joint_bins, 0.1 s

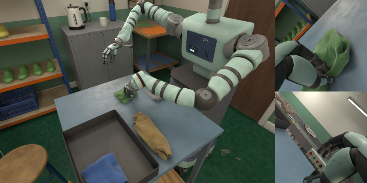R joints 86 105 -100 124 -32 -15 135, 515 -322 162, 49 21 -85, 77 34 53, 50, tips 13 8 105, 18 70 105, 4 71 105. L joints 70 20 -60 79 88 -61 0, 497 -111 14, 1 -7 -100, -18 98 -7, 4, tips 13 -27 105, 18 -43 106, 4 -45 105. Torso joints 202. Base. Camera 818 509 576, -41 -68 -60, -85 53 -1

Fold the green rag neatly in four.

128 128 128 128 128 128 128 156 128 128 128 128 128 128 128 128 128 128 128 128 128 128 128 128 0 129 120 124 127 133 125 128 130 127 128 128 128 128
